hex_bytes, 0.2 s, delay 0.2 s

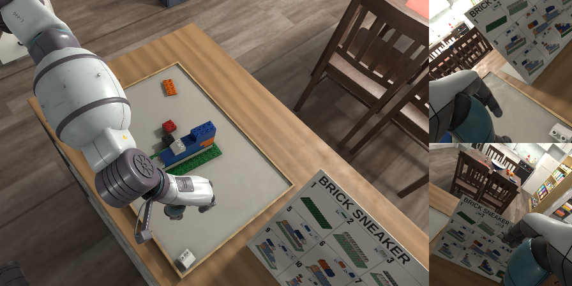R 212 483 -14, 0 100 0, 82 0 57, 119, tips 21 -14 152, 30 130 154, 6 130 155. L 35 749 252, 4 100 -1, -94 3 -34, 22, tips 21 -29 153, 23 -87 155, 8 -54 92. Base. Camera 848, 10 85 51, 99 -12 0

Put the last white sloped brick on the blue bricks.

8008008008008008000008008008008008008008008008008D48D98958047F464AD07800800800800800800800800800800800800
